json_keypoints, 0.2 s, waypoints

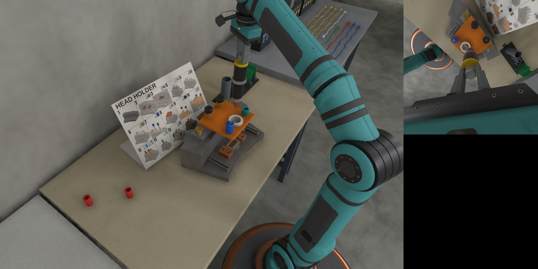R 538 64 447, 0 0 -100, 100 7 0, 23. Base. Camera -211 488 949, 65 -24 -72, -35 -94 1
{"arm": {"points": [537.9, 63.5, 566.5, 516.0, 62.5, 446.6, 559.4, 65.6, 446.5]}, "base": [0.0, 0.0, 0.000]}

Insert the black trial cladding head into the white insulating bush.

{"arm": {"points": [510.2, 73.3, 551.7, 499.9, 73.1, 431.7, 519.9, 74.4, 431.7]}, "base": [0.1, 0.0, 0.000]}
